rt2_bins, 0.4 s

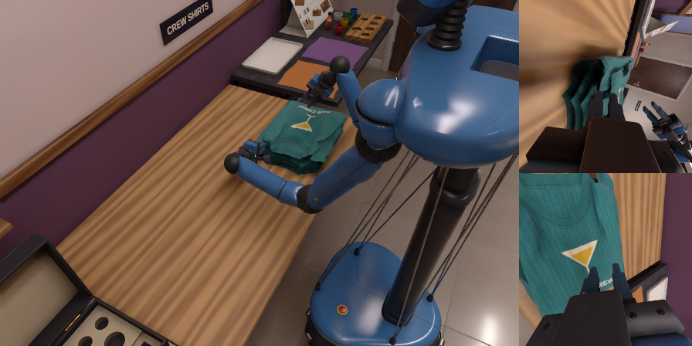R 505 -225 206, 53 7 -85, 84 8 53, 26. L 585 -4 88, 8 -92 -37, 3 -37 93, 13. Base. Camera -109 1000 1144, 41 -58 -70, -83 -55 -3

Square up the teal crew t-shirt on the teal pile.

0 128 128 128 128 128 128 185 133 139 131 127 129 124 221 128 128 128
